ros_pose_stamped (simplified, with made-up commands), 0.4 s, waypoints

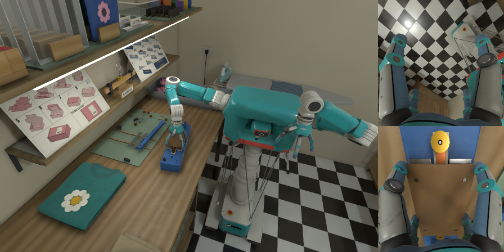R 266 -465 913, 2 0 -100, -59 -81 -1, 125, tips 0 -71 124, 69 0 124, 0 68 124, -71 0 123. L 399 131 1164, 1 0 -100, 0 -100 0, 126, tips 0 73 123, 73 0 123, 0 -73 123, -73 0 123. Base. Camera 1243 -97 1773, -78 -23 -58, -31 95 4
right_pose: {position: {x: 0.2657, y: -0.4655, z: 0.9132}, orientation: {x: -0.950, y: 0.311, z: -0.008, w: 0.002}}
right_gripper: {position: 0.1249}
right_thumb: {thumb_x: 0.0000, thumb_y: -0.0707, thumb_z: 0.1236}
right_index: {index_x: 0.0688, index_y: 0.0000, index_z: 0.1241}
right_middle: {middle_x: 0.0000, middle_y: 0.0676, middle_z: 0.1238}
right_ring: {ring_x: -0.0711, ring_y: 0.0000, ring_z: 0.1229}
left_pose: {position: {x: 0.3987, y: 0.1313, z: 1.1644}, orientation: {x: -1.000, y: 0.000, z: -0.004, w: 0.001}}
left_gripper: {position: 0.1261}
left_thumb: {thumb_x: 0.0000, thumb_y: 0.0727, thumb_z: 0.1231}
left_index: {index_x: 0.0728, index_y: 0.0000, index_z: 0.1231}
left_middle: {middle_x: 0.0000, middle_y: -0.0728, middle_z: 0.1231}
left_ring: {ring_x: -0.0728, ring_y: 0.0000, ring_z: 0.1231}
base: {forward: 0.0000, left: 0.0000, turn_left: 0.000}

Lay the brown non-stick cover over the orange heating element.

right_pose: {position: {x: 0.2664, y: -0.4651, z: 0.9072}, orientation: {x: -0.950, y: 0.311, z: -0.003, w: 0.003}}
right_gripper: {position: 0.1101}
right_thumb: {thumb_x: -0.0020, thumb_y: -0.0317, thumb_z: 0.1266}
right_index: {index_x: 0.0173, index_y: -0.0030, index_z: 0.1241}
right_middle: {middle_x: -0.0070, middle_y: 0.0096, middle_z: 0.1188}
right_ring: {ring_x: -0.0101, ring_y: -0.0030, ring_z: 0.1199}
left_pose: {position: {x: 0.3989, y: 0.1313, z: 1.1643}, orientation: {x: -1.000, y: 0.000, z: -0.004, w: 0.001}}
base: {forward: -0.0002, left: 0.0000, turn_left: 0.000}
